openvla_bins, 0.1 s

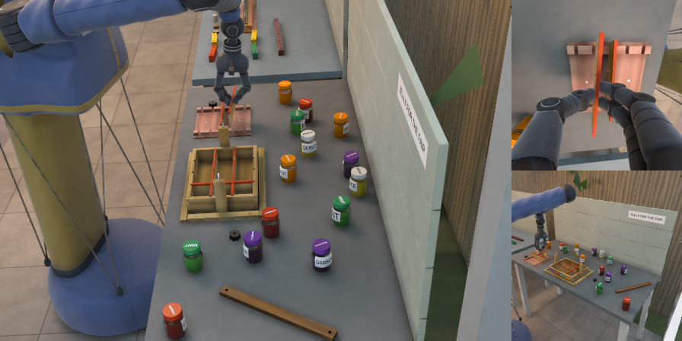R -82 -249 2250, -3 81 58, -100 -6 4, 0, tips 0 -12 176, 15 11 177, -15 10 178. Base. Camera 1185, -6 -82 -58

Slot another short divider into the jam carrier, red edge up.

127 123 114 128 139 137 0 128 128 128 128 128 128 128 128 128 128 128 128
